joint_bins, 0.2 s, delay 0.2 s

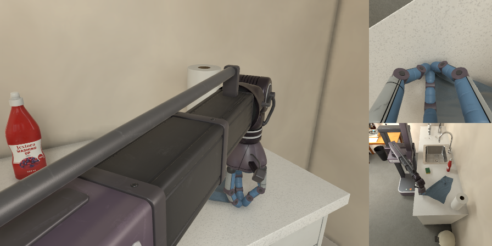R joints -33 137 134 0 -90 -92, 645 383 925, 0 0 -100, -58 82 0, 1, tips 0 -9 147, 10 3 147, -6 3 146. Torso joints 689. Camera 250 -27 1330, 48 80 -37, 86 -51 1

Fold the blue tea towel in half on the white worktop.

128 128 128 127 128 128 1 128 129 128 128 128 128 128 128 128 128
